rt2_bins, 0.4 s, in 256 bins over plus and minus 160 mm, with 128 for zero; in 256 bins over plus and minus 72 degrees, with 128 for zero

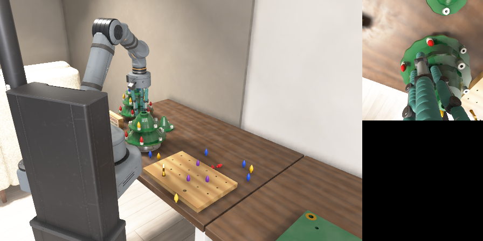R 522 119 133, -1 0 -100, 73 -68 0, 29. Base. Camera -592 -503 664, 85 32 -41, 36 -93 1

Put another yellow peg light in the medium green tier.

0 128 128 136 128 128 127 197 128 128 128
